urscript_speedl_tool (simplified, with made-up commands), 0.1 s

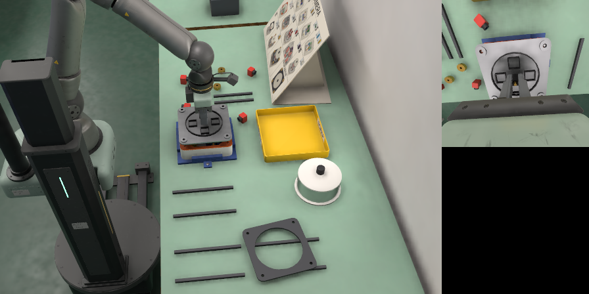R -78 1015 1045, 0 100 0, 9 0 -100, 12. Base. Camera 1912, -2 74 68, 100 3 0

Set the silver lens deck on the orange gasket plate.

speedl(in_tool([0.001, -0.002, 0.059, 0.00, 0.00, 0.00]), a=5)
rq_move(255)
set_base([0.000, 0.000, 0.00])
